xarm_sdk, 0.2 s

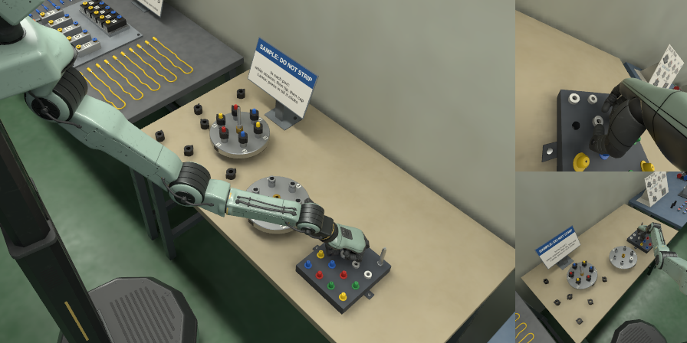R 677 -462 907, 2 -1 -100, 89 -46 2, 17, tips 22 31 129, 23 82 131, 8 52 89, -13 49 79. Base. Camera -11 -1095 2328, 33 56 -75, 86 -51 0
arm.set_servo_cartesian([677.1, -462.4, 907.1, 178.8, -0.2, 62.5])
arm.set_gripper_position(124)
arm.move_thumb(22.1, 31.2, 129.1)
arm.move_index(23.1, 81.9, 130.6)
arm.move_middle(7.9, 52.3, 89.1)
arm.move_ring(-13.4, 48.6, 79.2)
base.move(0.0, 0.0, 0.0)

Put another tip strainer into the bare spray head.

arm.set_servo_cartesian([677.1, -461.0, 894.8, 178.9, -0.2, 62.6])
arm.set_gripper_position(97)
arm.move_thumb(22.1, 35.2, 129.1)
arm.move_index(23.1, 78.4, 130.6)
arm.move_middle(7.9, 52.3, 89.2)
arm.move_ring(-13.4, 48.6, 79.3)
